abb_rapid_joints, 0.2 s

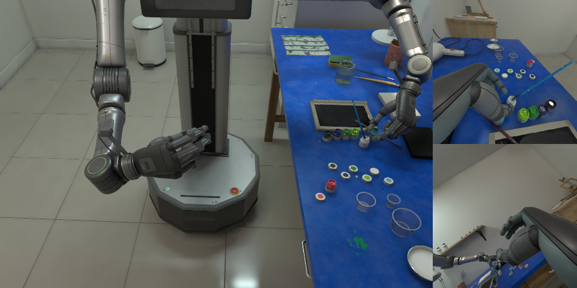R joints 40 0 49 113 -88 -26, 621 47 991, -66 75 3, 67 57 47, 34, tips 17 30 148, 28 81 149, 7 82 149, -12 48 78, -25 46 71. L joints -28 67 90 128 -36 -30, 370 596 802, 7 -61 -79, -99 -12 0, 16, tips 18 -32 148, 18 -79 149, 7 -52 88, -12 -48 78, -25 -47 71. Torso joints 753. Camera 1259 119 1536, -74 -3 -67, -4 100 0
T_ROB_R: MoveAbsJ [40.2,0.5,49.4,112.6,-88.1,-25.6], vmax, fine, tool0;
T_ROB_R: g_MoveTo 34.2;
T_ROB_R: Set_thumb [17.5,29.6,147.9];
T_ROB_R: Set_index [28.2,81.5,149.0];
T_ROB_R: Set_middle [7.2,81.7,149.3];
T_ROB_R: Set_ring [-11.5,48.2,78.5];
T_ROB_R: Set_little [-25.4,46.5,70.7];
T_ROB_L: MoveAbsJ [-28.0,66.8,90.5,127.6,-35.8,-29.6], vmax, fine, tool0;
T_ROB_L: g_MoveTo 16.2;
T_ROB_L: Set_thumb [18.1,-31.8,147.8];
T_ROB_L: Set_index [18.2,-79.5,149.2];
T_ROB_L: Set_middle [7.4,-51.9,88.2];
T_ROB_L: Set_ring [-11.8,-48.3,78.5];
T_ROB_L: Set_little [-25.1,-46.5,70.5];
Set_torso [752.8];

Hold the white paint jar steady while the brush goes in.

T_ROB_R: Set_thumb [17.5,29.7,147.9];
T_ROB_R: Set_index [28.2,81.1,149.0];
T_ROB_R: Set_middle [7.2,81.2,149.2];
T_ROB_R: Set_ring [-11.5,48.2,77.9];
T_ROB_R: Set_little [-25.2,46.5,70.7];
T_ROB_L: MoveAbsJ [-31.3,73.6,91.6,138.1,-34.4,-34.1], vmax, fine, tool0;
T_ROB_L: g_MoveTo 16.3;
T_ROB_L: Set_thumb [18.3,-31.8,147.8];
T_ROB_L: Set_index [17.8,-79.7,149.1];
T_ROB_L: Set_middle [7.3,-52.1,88.7];
T_ROB_L: Set_ring [-11.8,-48.4,78.6];
T_ROB_L: Set_little [-24.8,-46.3,70.6];
